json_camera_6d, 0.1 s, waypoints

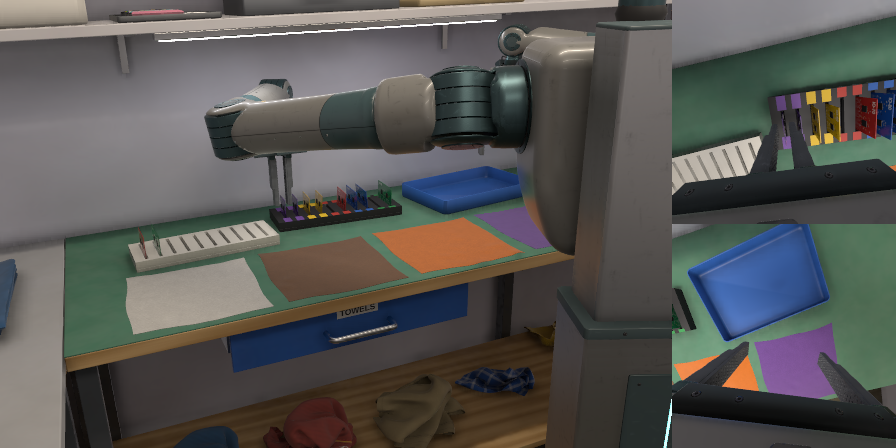R 430 -187 1562, 4 94 34, 100 -3 -5, 128. L -132 -60 1560, 4 94 34, 95 -14 28, 20. Base. Camera 534, -4 -94 -34
{"right": {"position": [0.430, -0.187, 1.562], "rotation": [0.037, -0.341, 0.939, 0.998, -0.026, -0.048], "gripper": 0.128}, "left": {"position": [-0.132, -0.060, 1.560], "rotation": [-0.310, -0.313, 0.898, 0.950, -0.144, 0.278], "gripper": 0.020}, "base": [0.000, 0.000, 0.000]}

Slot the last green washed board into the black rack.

{"right": {"position": [0.430, -0.187, 1.562], "rotation": [0.036, -0.341, 0.939, 0.999, -0.024, -0.047], "gripper": 0.128}, "left": {"position": [-0.134, -0.082, 1.552], "rotation": [-0.310, -0.313, 0.898, 0.950, -0.143, 0.278], "gripper": 0.020}, "base": [0.000, 0.000, 0.000]}
